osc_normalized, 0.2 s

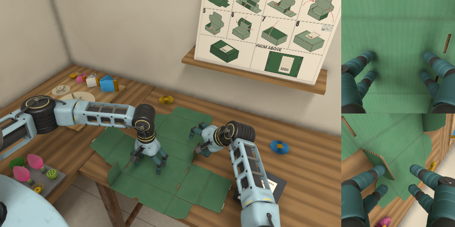R 606 -151 843, 31 63 -71, 30 64 70, 36, tips 18 -27 132, 19 25 131, -19 25 131, -19 -26 131. L 486 -12 777, 0 0 -100, 0 100 0, 74, tips 18 45 131, 19 -45 131, -19 -45 131, -19 46 131. Base. Camera 24 -354 1509, 66 36 -66, 45 -89 -3

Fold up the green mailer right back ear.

[0.004, 0.167, -0.089, 0.011, 0.003, -0.001, 0.38, 0.000, 0.000, 0.000, 0.000, 0.000, 0.000, 0.000, 0.000, 0.000, 0.000, 0.000, 0.000, 0.000, 0.000, 0.000, 0.000, 0.000, 0.000, -0.47, 0.010, 0.005, -0.001, 0.000, -0.009, -0.002, 0.000, 0.000, 0.000, 0.000, 0.000, 0.000, 0.000, 0.000, 0.000]
